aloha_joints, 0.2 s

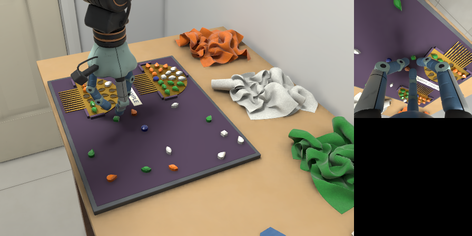R joints -25 33 99 -6 40 -63, 447 222 858, 0 0 -100, -4 100 0, 19, tips 0 -18 147, 15 9 146, -15 9 146. Torso joints 251. Base. Camera 278 -388 1335, 36 69 -63, 90 -43 3
[-0.440, 0.583, 1.720, -0.101, 0.699, -1.099, 0.14, 0.000, -0.018, 0.147, 0.015, 0.009, 0.146, -0.015, 0.009, 0.146, 0.251, 0.000, 0.000, 0.000]

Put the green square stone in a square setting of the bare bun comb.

[-0.437, 0.607, 1.724, -0.104, 0.671, -1.106, 0.10, 0.000, -0.016, 0.146, 0.012, 0.008, 0.145, -0.012, 0.008, 0.145, 0.251, 0.000, 0.000, 0.000]
